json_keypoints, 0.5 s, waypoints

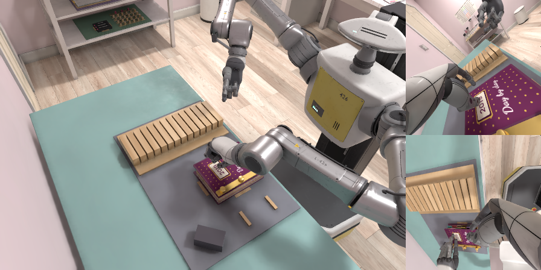R 505 -141 157, 62 76 -18, -11 -13 -98, 0, tips 17 39 134, 17 63 135, 7 47 80, -11 43 71. L 629 45 76, 15 -18 -97, -19 96 -21, 12, tips 17 -40 134, 24 -91 135, 7 -47 80, -11 -43 71. Base. Camera 935 540 853, -30 -59 -75, -89 45 1
{"right": {"points": [430.5, -232.0, 178.1, 506.5, -139.3, 166.9, 504.3, -142.0, 147.2], "thumb": [16.6, 39.0, 134.1], "index": [17.3, 62.9, 135.1], "middle": [6.6, 47.1, 80.5], "ring": [-10.6, 43.2, 71.4]}, "left": {"points": [610.5, 66.9, 192.5, 626.0, 60.6, 72.5, 632.1, 29.4, 79.4], "thumb": [16.9, -40.1, 133.8], "index": [24.4, -90.6, 135.1], "middle": [7.0, -47.0, 80.1], "ring": [-10.8, -43.4, 71.2]}, "base": [0.0, 0.0, 0.000]}

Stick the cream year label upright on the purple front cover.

{"right": {"points": [431.0, -231.9, 178.8, 506.9, -139.1, 166.6, 504.6, -142.0, 146.9], "thumb": [16.4, 38.8, 134.1], "index": [17.2, 63.1, 135.2], "middle": [6.5, 48.1, 81.6], "ring": [-10.6, 43.3, 70.2]}, "left": {"points": [608.0, 86.5, 179.9, 623.4, 81.6, 59.9, 629.4, 50.6, 66.3], "thumb": [16.9, -39.6, 134.3], "index": [25.1, -90.6, 135.0], "middle": [7.0, -47.4, 79.3], "ring": [-10.8, -43.9, 71.2]}, "base": [0.2, 0.2, 0.000]}
